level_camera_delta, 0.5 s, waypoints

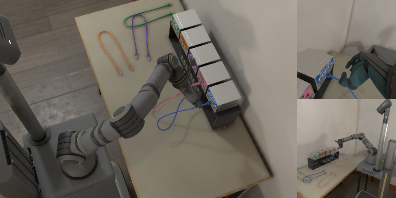R 230 1343 672, 52 85 13, 26 -1 -97, 7, tips 14 26 91, 15 53 92, 6 36 61. Base. Camera 2351, 2 89 45, 100 -2 0

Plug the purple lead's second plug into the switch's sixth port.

R501500499500500500500t500500500i500500500m500500502 B500512500
